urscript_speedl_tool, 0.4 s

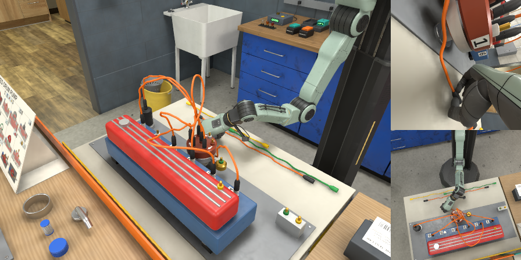R 55 814 1047, -11 83 54, -98 0 -19, 4, tips 22 39 129, 24 73 131, 7 52 90, -14 48 79. Base. Camera 1618, 0 59 81, 100 1 0

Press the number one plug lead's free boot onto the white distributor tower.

speedl(in_tool([0.001, 0.000, 0.001, 0.00, 0.00, 0.00]), a=5)
rq_move(255)
set_thumb([0.007, 0.057, -0.037])
set_index([0.012, -0.055, -0.039])
set_middle([0.003, 0.000, -0.011])
set_ring([0.000, 0.000, -0.009])
set_base([0.000, 0.000, 0.000])
